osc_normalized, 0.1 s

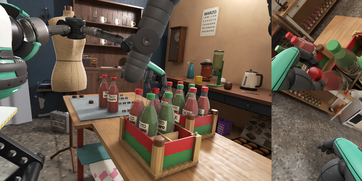R 355 -423 359, -1 1 -100, 94 -35 -1, 96, tips 15 -12 123, 21 106 124, 4 106 125, -13 107 122, -28 104 102. L 565 120 214, 3 -1 -100, -98 22 -3, 21, tips 16 -29 124, 24 -65 125, 5 -65 125, -10 -40 62, -21 -40 56. Base. Camera 262 -520 368, 31 93 -21, 95 -31 6

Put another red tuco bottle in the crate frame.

[0.000, 0.000, 0.000, 0.000, 0.000, 0.000, -1.00, 0.000, 0.000, 0.000, 0.000, 0.000, 0.000, 0.000, 0.000, 0.000, 0.000, 0.000, 0.000, 0.000, 0.000, 0.000, 0.002, 0.002, 0.005, 0.000, 0.000, 0.000, 0.89, 0.001, -0.021, -0.018, -0.002, 0.011, -0.008, -0.001, 0.008, -0.009, 0.000, 0.000, -0.008, 0.002, -0.004, -0.007, 0.000, 0.000, 0.000]
